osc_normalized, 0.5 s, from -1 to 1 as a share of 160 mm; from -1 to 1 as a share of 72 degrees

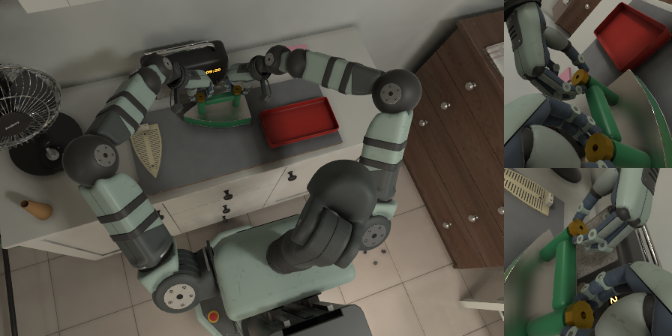R 547 -62 144, 0 -2 -100, 59 81 -2, 21, tips 13 22 104, 20 56 105, 6 56 104, -8 34 52. L 549 48 147, 0 0 -100, -23 97 0, 20, tips 11 -22 104, 20 -55 105, 5 -54 104, -8 -34 52. Base. Camera 42 139 1016, 28 -18 -94, -30 -95 10

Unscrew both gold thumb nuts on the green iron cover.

[0.001, 0.002, 0.002, -0.002, 0.012, 0.765, 0.85, -0.003, 0.018, -0.006, -0.004, -0.009, 0.000, -0.006, -0.007, -0.001, 0.000, 0.003, -0.012, -0.003, 0.006, -0.007, 0.002, 0.007, 0.807, 0.88, 0.006, 0.001, 0.001, 0.000, 0.000, 0.000, 0.000, 0.000, 0.000, 0.000, -0.003, -0.015, 0.000, 0.000, 0.000]
